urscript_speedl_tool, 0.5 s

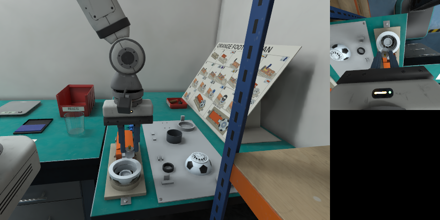R -77 259 402, 0 100 1, -98 1 -20, 22. Base. Camera 359, 2 36 93, 100 -5 0

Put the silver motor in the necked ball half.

speedl(in_tool([0.024, 0.019, 0.070, 0.00, 0.00, 0.00]), a=5)
rq_move(255)
set_base([0.000, 0.000, 0.000])
